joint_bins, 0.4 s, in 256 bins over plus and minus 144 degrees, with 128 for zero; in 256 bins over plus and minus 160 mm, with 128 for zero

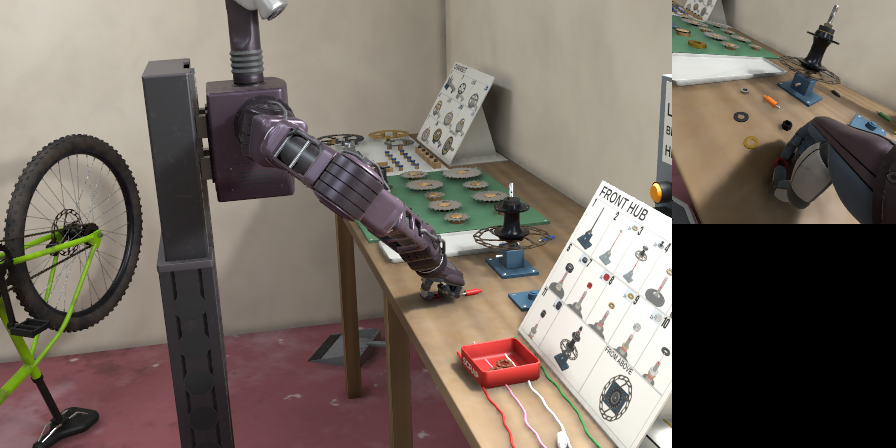R joints 79 75 -122 119 47 -14 54, 373 -191 0, -14 35 -92, 93 38 0, 5, tips 14 26 91, 15 50 92, 5 37 63, -8 34 56, -18 32 50. Torso joints 663. Base. Camera -22 -1746 673, 12 94 -30, 99 -15 -6

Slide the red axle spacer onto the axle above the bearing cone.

130 128 127 129 130 127 127 0 129 129 127 129 127 127 128 128 124 128 128 125 128 128 127 128 128 128 128
